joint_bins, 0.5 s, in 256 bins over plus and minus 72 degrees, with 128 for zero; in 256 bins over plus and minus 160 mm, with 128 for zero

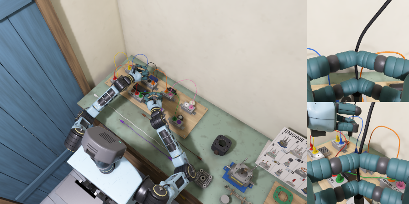R joints 47 13 -57 103 15 -43 121, 560 138 253, 69 69 -21, 71 -71 0, 0, tips 19 -3 108, 19 7 109, -19 5 110, -19 -4 110. L joints 31 36 -18 99 23 -41 110, 697 280 254, 97 -12 -21, -13 -99 0, 0, tips 19 4 109, 19 -6 110, -19 -5 110, -19 5 110. Torso joints 697. Base. Camera -45 -345 1408, 41 33 -85, 58 -82 -3

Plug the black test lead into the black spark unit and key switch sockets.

128 128 128 128 128 128 128 0 128 128 128 128 128 128 128 128 128 128 128 128 128 128 128 128 128 128 128 0 128 128 128 128 128 128 128 128 128 128 128 128 128 143 187 124
